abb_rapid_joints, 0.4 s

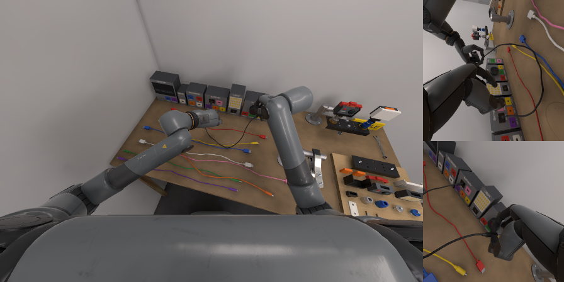R joints 8 18 -11 122 12 -85 17, 551 -214 964, 6 2 -100, 99 11 6, 0, tips 16 35 107, 25 54 109, 6 45 64, -14 43 57. L joints 17 38 -46 123 22 -41 -35, 536 -1 955, 73 -9 -68, -1 99 -14, 14, tips 25 -24 124, 26 -74 125, 6 -35 76, -12 -33 68. Torso joints 700. Base. Head 0 58. Camera 119 0 1440, 53 0 -85, 0 -100 0
T_ROB_R: MoveAbsJ [8.3,18.4,-11.4,121.7,11.9,-84.6,16.6], vmax, fine, tool0;
T_ROB_R: g_MoveTo 0.0;
T_ROB_R: Set_thumb [16.2,34.7,106.6];
T_ROB_R: Set_index [24.6,54.1,108.9];
T_ROB_R: Set_middle [5.6,45.3,63.6];
T_ROB_R: Set_ring [-13.5,42.5,56.6];
T_ROB_L: MoveAbsJ [16.9,37.8,-46.2,122.8,21.7,-40.9,-35.3], vmax, fine, tool0;
T_ROB_L: g_MoveTo 13.8;
T_ROB_L: Set_thumb [24.9,-24.3,124.1];
T_ROB_L: Set_index [26.0,-74.2,124.9];
T_ROB_L: Set_middle [5.6,-34.8,76.2];
T_ROB_L: Set_ring [-12.5,-33.4,67.7];
Set_torso [699.7];
Set_base [0.0,0.0,0.0];
Set_head [-0.1,58.1];

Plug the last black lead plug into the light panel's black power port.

T_ROB_R: MoveAbsJ [14.8,19.6,-17.2,110.3,28.7,-75.5,-2.0], vmax, fine, tool0;
T_ROB_R: g_MoveTo 0.5;
T_ROB_R: Set_thumb [19.2,44.7,102.3];
T_ROB_R: Set_index [23.6,43.7,102.4];
T_ROB_R: Set_middle [5.6,45.2,64.1];
T_ROB_R: Set_ring [-13.4,42.8,57.3];
T_ROB_L: MoveAbsJ [14.6,32.6,-53.7,114.8,6.4,-25.1,-45.7], vmax, fine, tool0;
T_ROB_L: g_MoveTo 13.2;
T_ROB_L: Set_thumb [24.6,-24.5,124.1];
T_ROB_L: Set_index [25.9,-73.8,124.5];
T_ROB_L: Set_middle [5.6,-35.4,75.5];
T_ROB_L: Set_ring [-12.6,-33.8,67.5];
